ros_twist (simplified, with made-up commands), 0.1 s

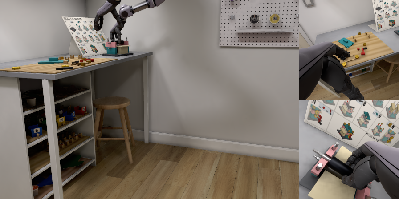R 272 -428 895, -17 9 -98, 87 -45 -19, 23, tips 15 27 124, 22 65 126, 5 65 125, -12 43 56, -28 40 51. L 159 199 1003, -11 -40 -91, -98 21 3, 96, tips 15 12 123, 26 -105 124, 5 -106 125, -16 -106 122, -40 -102 103. Base. Camera -197 1642 998, 11 -96 -24, -99 -11 -1

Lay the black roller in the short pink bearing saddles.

right_twist: {linear: {x: 0.000, y: 0.000, z: 0.000}, angular: {x: 0.00, y: 0.00, z: 0.00}}
right_gripper: {position: 0.011}
right_thumb: {thumb_x: -0.010, thumb_y: -0.062, thumb_z: 0.010}
right_index: {index_x: 0.000, index_y: 0.042, index_z: 0.011}
right_middle: {middle_x: 0.000, middle_y: 0.041, middle_z: 0.010}
right_ring: {ring_x: 0.000, ring_y: 0.000, ring_z: 0.000}
right_little: {little_x: 0.000, little_y: 0.000, little_z: 0.000}
left_twist: {linear: {x: 0.000, y: 0.000, z: 0.000}, angular: {x: 0.00, y: 0.00, z: 0.00}}
left_gripper: {position: 0.096}
left_thumb: {thumb_x: 0.000, thumb_y: 0.000, thumb_z: 0.000}
left_index: {index_x: 0.000, index_y: 0.000, index_z: 0.000}
left_middle: {middle_x: 0.000, middle_y: 0.000, middle_z: 0.000}
left_ring: {ring_x: 0.000, ring_y: 0.000, ring_z: 0.000}
left_little: {little_x: 0.000, little_y: 0.000, little_z: 0.000}
cmd_vel: {linear: {x: 0.000, y: 0.000}, angular: {z: 0.00}}
